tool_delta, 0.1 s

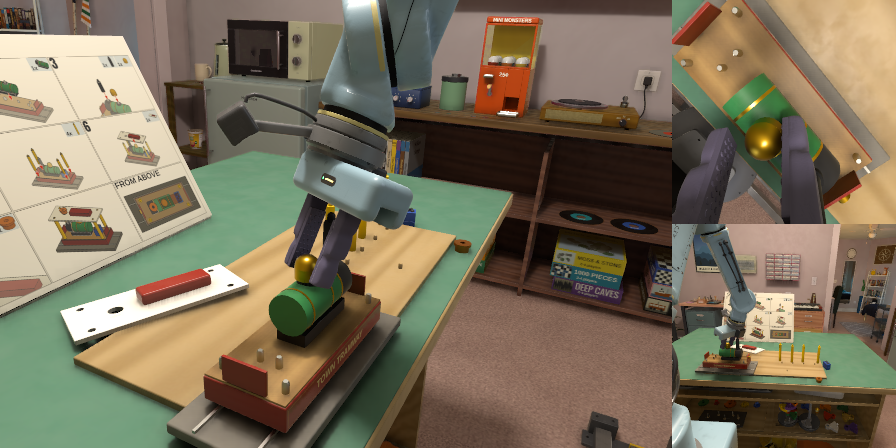R -22 179 387, -33 91 -23, -56 1 83, 29. Camera 295, 1 36 93, 100 -4 0

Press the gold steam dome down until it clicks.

R503501495
